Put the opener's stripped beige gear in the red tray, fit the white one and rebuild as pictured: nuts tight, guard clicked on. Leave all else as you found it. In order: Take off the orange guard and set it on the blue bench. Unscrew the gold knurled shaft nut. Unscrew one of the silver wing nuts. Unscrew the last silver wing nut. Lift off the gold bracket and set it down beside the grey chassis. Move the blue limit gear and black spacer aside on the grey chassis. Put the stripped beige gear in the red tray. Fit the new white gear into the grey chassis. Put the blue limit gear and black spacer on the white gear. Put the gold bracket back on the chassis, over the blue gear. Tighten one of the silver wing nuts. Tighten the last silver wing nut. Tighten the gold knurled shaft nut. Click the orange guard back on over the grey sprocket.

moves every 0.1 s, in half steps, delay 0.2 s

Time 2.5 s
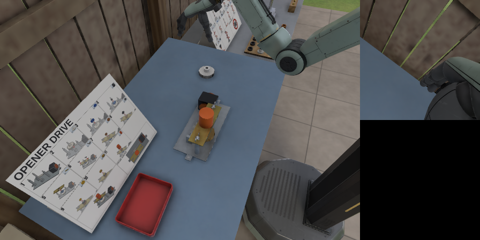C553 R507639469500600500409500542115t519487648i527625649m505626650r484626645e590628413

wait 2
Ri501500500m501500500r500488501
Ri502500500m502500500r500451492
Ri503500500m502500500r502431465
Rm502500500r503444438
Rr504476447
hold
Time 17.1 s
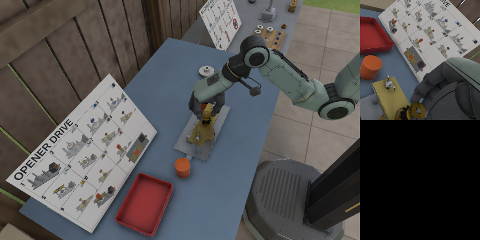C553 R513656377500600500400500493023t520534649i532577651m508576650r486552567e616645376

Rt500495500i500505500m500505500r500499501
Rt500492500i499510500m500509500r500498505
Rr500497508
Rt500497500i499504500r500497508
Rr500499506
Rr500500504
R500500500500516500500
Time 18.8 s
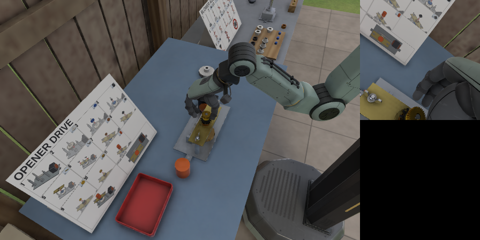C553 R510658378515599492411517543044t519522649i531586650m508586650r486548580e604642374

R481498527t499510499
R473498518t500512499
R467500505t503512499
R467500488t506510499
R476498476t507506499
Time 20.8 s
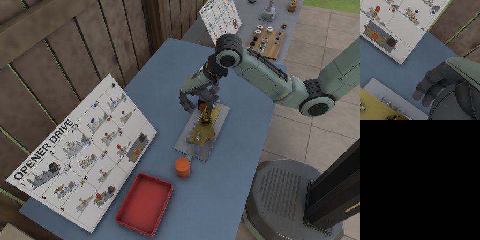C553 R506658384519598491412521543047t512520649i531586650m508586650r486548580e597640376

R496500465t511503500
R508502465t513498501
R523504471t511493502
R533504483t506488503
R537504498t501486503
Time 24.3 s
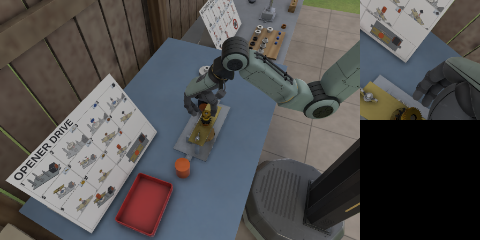C553 R510658380518598491412520542045t516522649i531586650m508586650r486548580e601641375

R472498512t504510499
R468498499t506510499
R470498485t507508499
R480500474t506503500
R491500468t508500501
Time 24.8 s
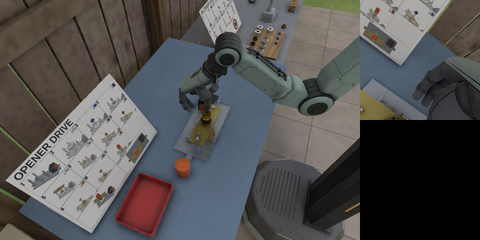C553 R505657384519598491412521542038t516529648i531586650m508586650r486548580e596640376

R505500468t506495501
R517502472t504492502
R527502484t501490502
R532502493t498488502
R531502507t494487502
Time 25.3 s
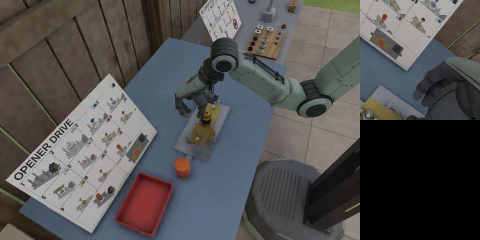C553 R503657377518598491412520542030t525536647i531586650m508586650r486548580e595639374

R527502519t492490501
R517500529t490494500
R505500531t490500499
R491500529t492504499
R480500521t496507499
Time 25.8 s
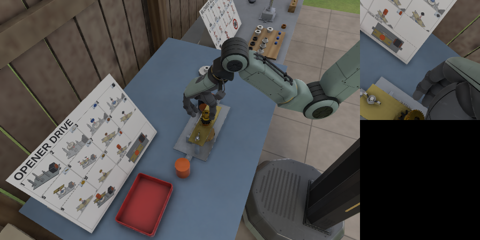C553 R510657379518598491412520543048t523518650i531586650m508586650r486548580e600641374

R474500510t500508499
R472500499t503508499
R474500488t505507500
R480500476t507506500
R491500468t510504501
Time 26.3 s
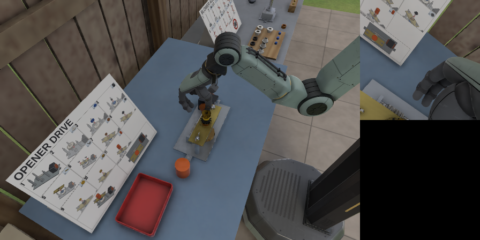C553 R505657384519598491412521542043t512523648i531586650m508586650r486548580e596639376

R504502466t512500501
R517504470t509495502
R528504480t505491502
R534504493t500489502
R531502507t496490501
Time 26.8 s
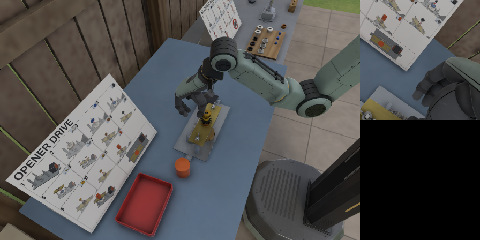C553 R503657377518598491412520542031t524536647i531586650m508586650r486548580e595639374

R525502518t493494500
R516502523t492499500
R508500515t493503499
Rt496506499
Rt498507499
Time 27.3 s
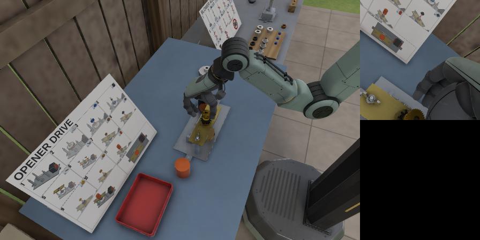C553 R510657379518598491412520543047t522519649i531586650m508586650r486548580e601641374

Rt500507499
Rt502507500
R498500500t503507500
Rt504508500
R501504506t504504499i500503500m500504500
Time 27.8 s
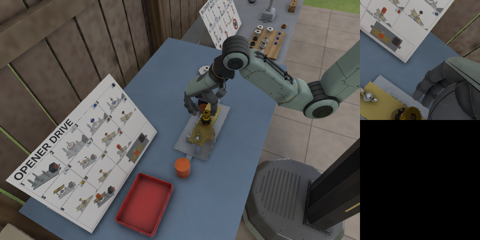C553 R511657380518598491412520542044t516523649i531586650m508586650r486548580e601641375

R509510522t505500499i500507500m500507500
R514516537t504496499i500508500m500508500
R515522543t502494500
R513524541t499495500
R512526536
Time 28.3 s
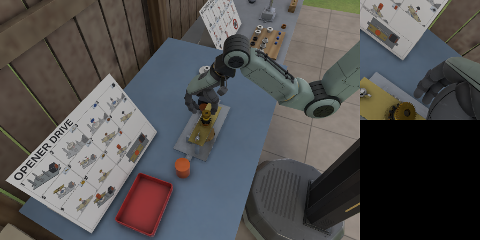C553 R512659384518598491412520542050t521523648i531592650m508592650r486548580e603642376

R511526532t499498500
R512526526
R512522524
R512512522
R509502522
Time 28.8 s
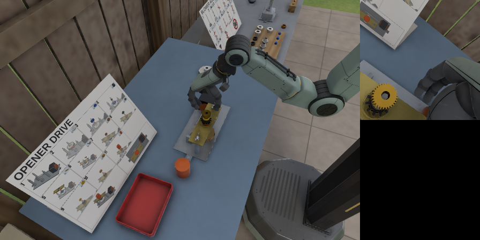C553 R515666394518598491412521542058t520518648i531594650m508595650r486548580e609643378

R503500519
R497500518
R493500515
R494500513
R492500511
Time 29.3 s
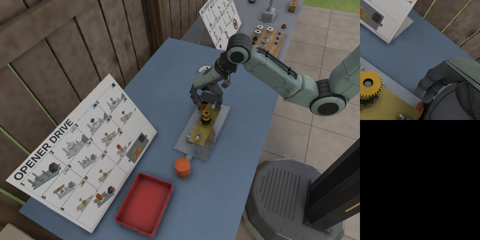C553 R517668400518598491412520543058t520518648i531594650m508595650r486548580e610644379

R490498509t499502500
R487498508t498504500
R485500508
R481500505t499506500
R478500498
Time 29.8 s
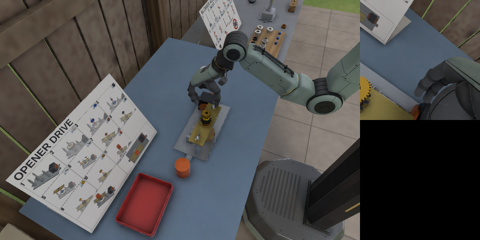C553 R515667402518598491412521542061t520514649i531594650m508595650r486548580e608643380

R477498492t501506500
R478498486
R483500479t503505500
R492500474
R500500474t504502501
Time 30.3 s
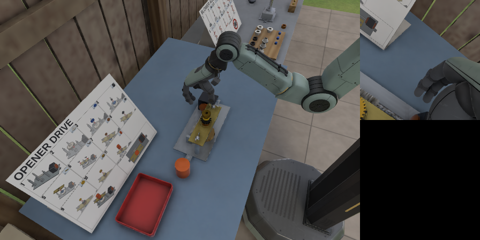C553 R509667402518598491412521542057t517518648i531594650m508595650r486548580e603642381

R508500475t504499501
R516500478t504497501
R521500483t504495500
R524502490t503494500
R527502498t501493500
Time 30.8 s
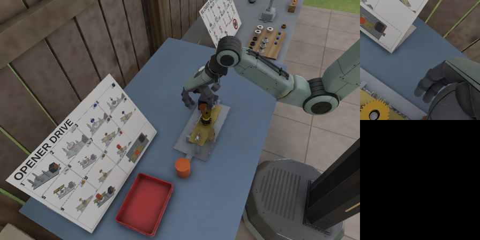C553 R510667395518598491412520542052t519523649i531594650m508595650r486548580e604642379

R525500506t499493500
R522498514t497494500
R517500521t496495500
R510500524
R502500527t495498500
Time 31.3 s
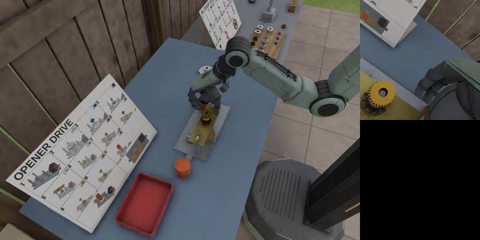C553 R516667395518598491412520543058t523518649i531594650m508595650r486548580e610644378

R495500528
R488498522t495502499
R481498517t496503499
R476500510t497505499
R473498504t499506500
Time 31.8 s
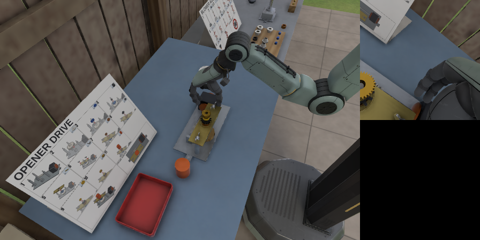C553 R516667402518598491412520543063t519512649i531594650m508595650r486548580e609643380

R474500496
R478500488t502506500
R481500481t503506500
R488498476t504505500
R496500473t505504500
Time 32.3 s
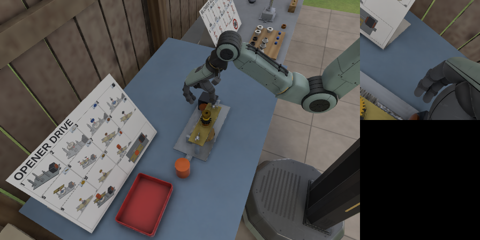C553 R510667402519598491412521542060t515516648i531594650m508595650r486548580e603642381

R504500474
R512500476t505500501
R515500480t504497501
R510502489t504495501
Rt502494500
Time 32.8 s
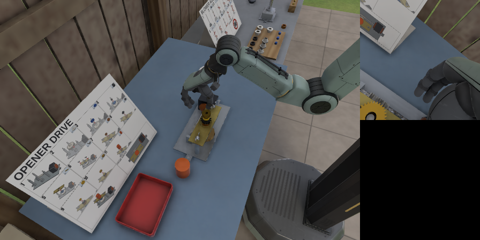C553 R509667396518598491412520542052t519523648i531594650m508595650r486548580e604642379

Rt501494500
Rt500494500
R504500499t499494500
R513498496t499494500
R523498496
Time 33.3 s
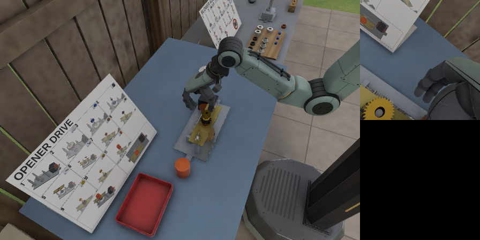C553 R510667395518598491412521542055t522520649i531594650m508595650r486548580e605642379

R526500502t498494500
R525500508
R520500515t497496500
R516500523t497497500
R508500526t496499500
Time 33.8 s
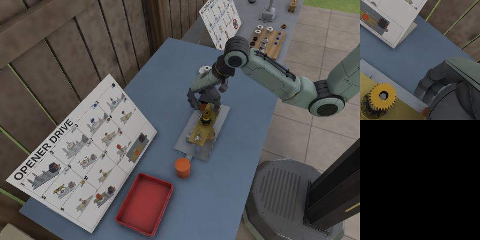C553 R515667395518598491412520543059t522516649i531594650m508595650r486548580e609644378

R500500526
R492498525t496502500
R484498522t497504500
R479500515t498505500
R476500508t499506500
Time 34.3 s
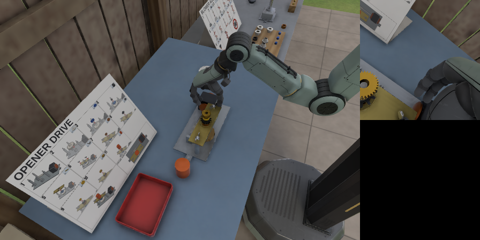C553 R517667401518598491412520543063t519512649i531594650m508595650r486548580e609644380

R473498502t500506500
R475500494t500507500
R478500486t502507500
R483500479
R490500474t504504500
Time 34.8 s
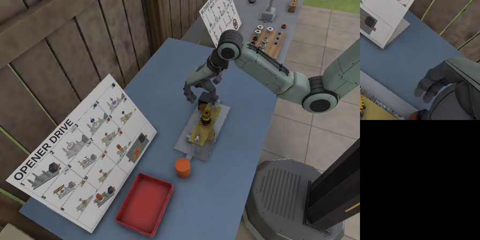C553 R511667403519598491412521542060t516516649i531594650m508595650r486548580e604642381

R498500473t504502500
R506500475t505501500
R514500478t505499500
R521500483t505497500
R526500488t503495501
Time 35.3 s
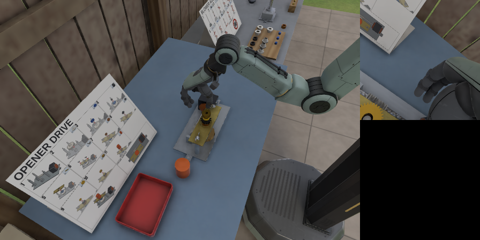C553 R509667397518598491412520542053t518523648i531594650m508595650r486548580e603642379

R527500496t502493501
R526502504t500492501
R522500514t498493500
R519500519t497494500
R512500524t496496499
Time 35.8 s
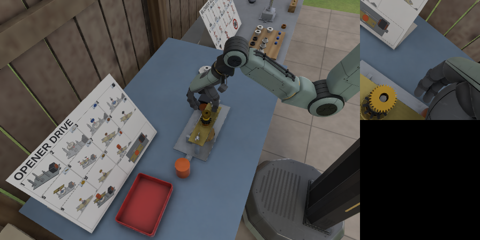C553 R515667394518598491412520543055t524520649i531594650m508595650r486548580e609643378

R504500527t495497499
R494498525t495499499
R488498522t495501500
R481498519t496504500
R478500512t497505500
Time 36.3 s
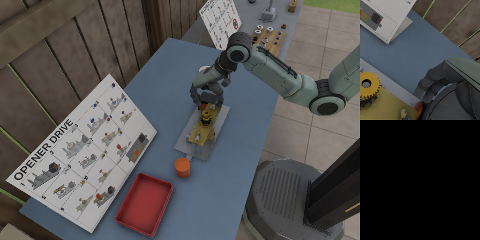C553 R517667400518598491412521543063t521512648i531594650m508595650r486548580e610644380

R485500506t498507500
Rt500507500
Rt501507500
Rt502506500
Rt502505500
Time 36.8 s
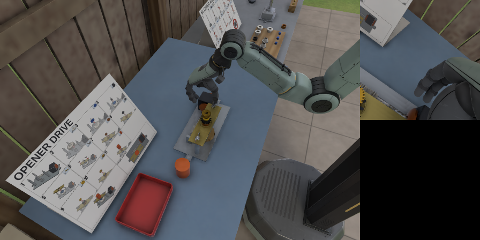C553 R513667403518598491412521543060t516515648i531594650m508595650r486548580e606643381

Rt503505500
R496500501t503504500
R486500498
R479500494t503503500
R478500488
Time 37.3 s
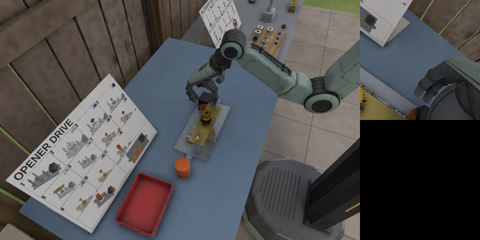C553 R513666403518598491412520542057t518518649i531594650m508595650r486548580e606643381

R483500483
R487498480t503502500
R494498477
R502500476t503500500
R508502477t503498500
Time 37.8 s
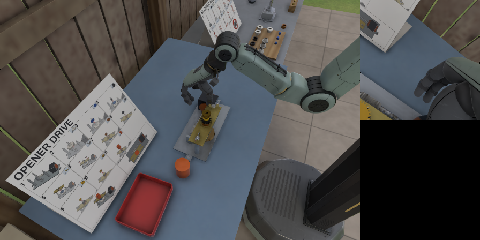C553 R508666400518598491412521542055t519521649i531594650m508595650r486548580e602641381

R513500480t503497500
R521500485t503495500
R524500490t502494501
R525500496t501493501
R524502504t499494501
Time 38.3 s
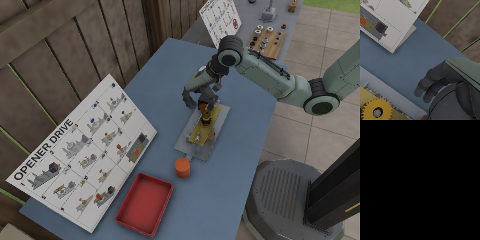C553 R511666395518598491412520542053t521522648i531594650m508595650r486548580e605642379

R520500512t497495500
R517500517t496496500
R513500520
R506498523t495498499
R500498522
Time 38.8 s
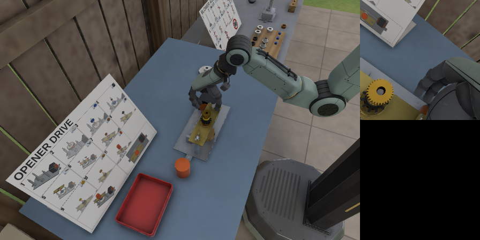C553 R517666396518598491412520543059t523516649i531594650m508595650r486548580e610644378

R494500521t495501499
R491500519t496503500
R485500516t496504500
R482500513t498505500
R481498507t499506500
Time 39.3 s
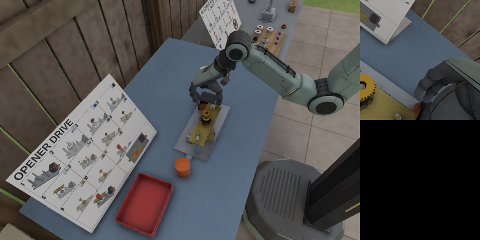C553 R516666401518598491412521543062t519513648i531594650m508595650r486548580e609643380

R480500501t502502500
R481500495t503500500
R483498491
R486500489
R484500487
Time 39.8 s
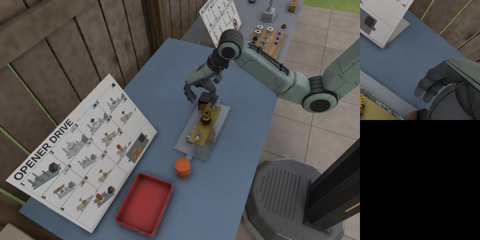C553 R511666403518598491412521543057t518518649i531594650m508595650r486548580e604642381

R476494486
R468490485
R464492474
R463494457
R463494441
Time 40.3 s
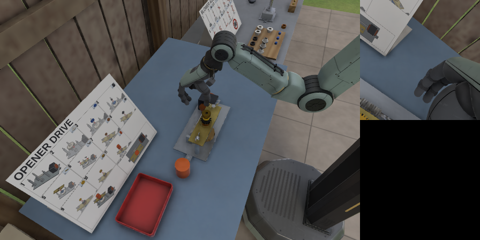C553 R505665399518598491412521543058t519517649i531594650m508595650r486548580e599640381

R466494434500500500500
R476496437
R487496443
R494498448
R496500449
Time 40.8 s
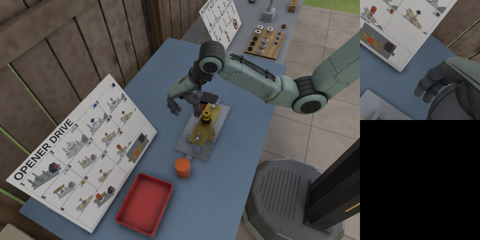C553 R496664384519598491412521543058t519517649i531594650m508595650r486548580e591637376

R496504451
R493510456
R490518464
R488522472
R489514478
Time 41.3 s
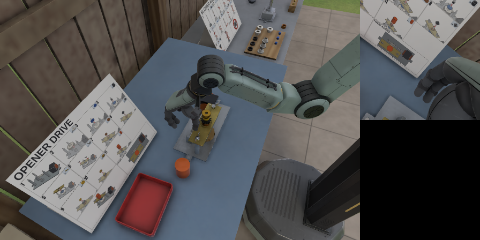C553 R494665370519598491412521543058t519517649i531594650m508595650r486548580e590637371

R491502478
R495498481
R501498484
R505500485
R506500489
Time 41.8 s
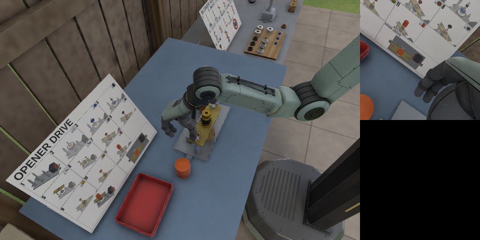C553 R491667363519598491412521543058t519518649i531594650m508595650r486548580e589636369

R505500495
hold
Rt501496501
hold
R503502496
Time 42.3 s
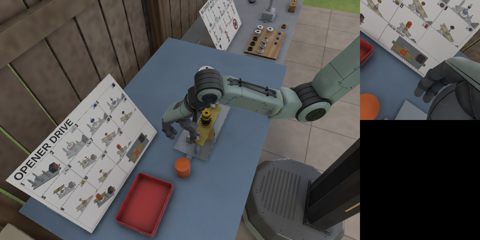C553 R492667361519598491412521543055t519520648i531594650m508595650r486548580e589636368

R507502493t502495500
R512500492
R513500492t502494500
R517500493
R521500495t500494500
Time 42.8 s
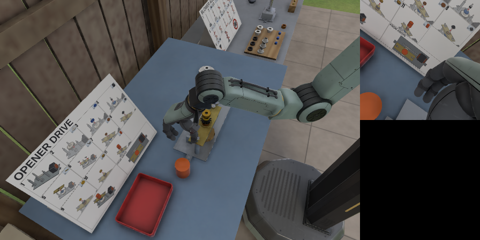C553 R493667360519598491412521543056t520519649i531594650m508595650r486548580e590637368

R522500502t499494500
R523500508t498495500
R522500514
R517500519t497497500
R510500524t496499500
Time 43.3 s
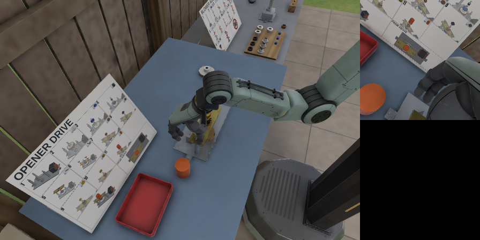C553 R498667360518598491412520543060t522516649i531594650m508595650r486548580e594639368

R502500527
R493500527t496502500
R486500522t497504499
R481500517t497505499
R476498510t498506499
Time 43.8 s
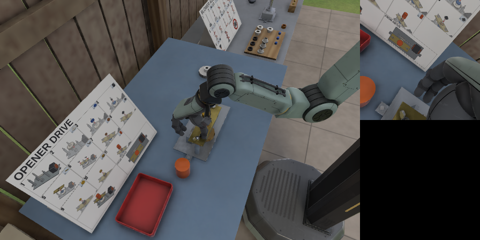C553 R500667366519598491412521543063t520512649i531594650m508595650r486548580e596639370

R473498504t499506500
R474500496t500506500
R478498488t502506500
R483498481t503505500
R488500476t504504500
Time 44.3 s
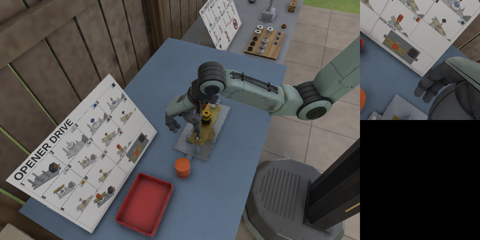C553 R494667368519598491412521543059t516516648i531594650m508595650r486548580e591637370

R496500473t505503501
R504500474t505501501
R512500476t505499501
R520500479t504497500
R524500488t503495500
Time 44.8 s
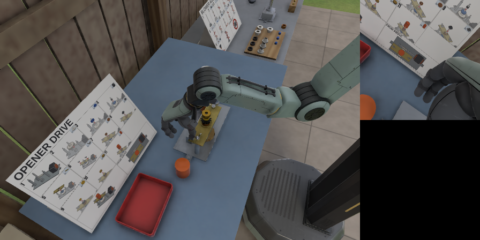C553 R492667362519598491412521542053t518523649i531594650m508595650r486548580e589636368

R527502494t502494500
R526502502t500493500
R525500510t499493500
R519500517t497493500
R514500523t496495500
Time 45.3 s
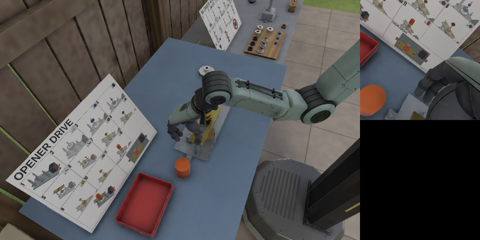C553 R497667359518598491412521543055t524521649i531594650m508595650r486548580e594638368

R506498527t495497500
R497500528t495499500
R490500525t495501500
R485500520
R478498512t496504500
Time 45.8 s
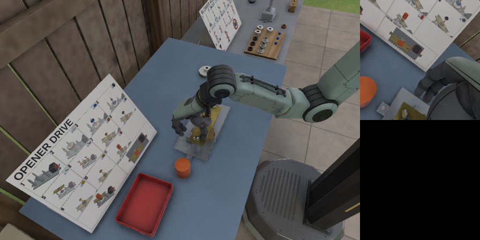C553 R500667365519598491412521543062t521513649i531594650m508595650r486548580e596639370

R475498506t498505500
R474498500t499506500
R475500492t501507500
R478500484t502507500
R486500477t503506500
